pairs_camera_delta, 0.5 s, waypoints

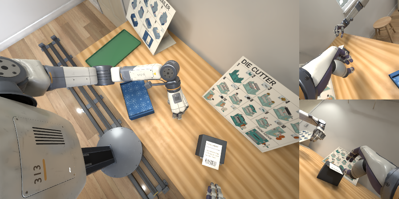R 261 372 560, 30 -66 69, 9 -69 -71, 31, tips 15 24 124, 23 69 125, 6 70 125, -10 40 66, -22 39 60. L 120 65 659, 13 46 88, -27 -84 48, 15, tips 15 -32 124, 24 -62 125, 6 -62 125, -10 -40 66, -21 -39 60. Base. Camera 798, -7 -31 -95

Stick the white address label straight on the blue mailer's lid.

R: position x=+17 y=-25 z=+64 rotation rx=+5.4 ry=+1.9 rz=-1.1 grip=+1 thumb thumb_x=+0 thumb_y=+0 thumb_z=+0 index index_x=+0 index_y=+0 index_z=+0 middle middle_x=+0 middle_y=+0 middle_z=+0 ring ring_x=+0 ring_y=+0 ring_z=+0 little little_x=+1 little_y=+0 little_z=+0 | L: position x=+1 y=+0 z=+0 grip=+1 thumb thumb_x=+0 thumb_y=+0 thumb_z=+0 index index_x=+0 index_y=+0 index_z=+0 middle middle_x=+0 middle_y=+0 middle_z=+0 little little_x=+0 little_y=+0 little_z=+0 | base forward=+0 left=+0 turn_left=+0.0
